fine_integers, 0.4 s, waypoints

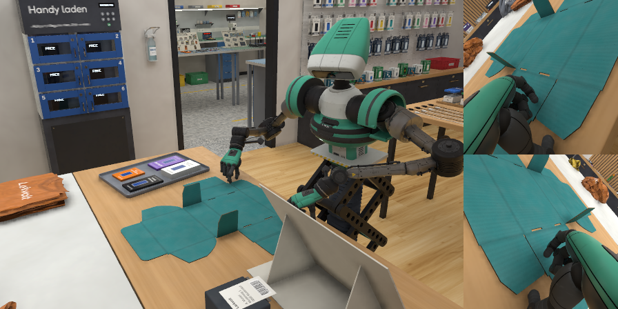R 460 -200 11, 11 8 -99, 82 56 14, 36, tips 15 12 112, 15 82 112, 6 44 74, -10 40 66, -21 39 60. L 465 200 8, 11 -8 -99, -81 57 -14, 36, tips 15 -12 112, 15 -81 113, 6 -44 74, -10 -40 66, -21 -39 60. Base. Camera 1304 1065 706, -52 -78 -35, -83 56 -2
46038,-19990,1060,14399,27134,1869,3576,1472,1181,11204,1505,8157,11234,606,4358,7404,-974,3999,6639,-2148,3930,5982,46549,19980,829,-14142,27306,-1928,3603,1532,-1156,11188,1534,-8144,11279,642,-4374,7385,-963,-3989,6592,-2135,-3917,5967,0,0,0

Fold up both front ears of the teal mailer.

46049,-20026,864,14422,27140,1820,3599,1494,1190,11156,1508,8153,11239,608,4358,7413,-978,3997,6642,-2130,3931,5992,46549,20054,604,-14173,27313,-1888,3605,1532,-1182,11122,1537,-8141,11284,644,-4375,7394,-964,-3987,6596,-2116,-3919,5976,-15,4,-6
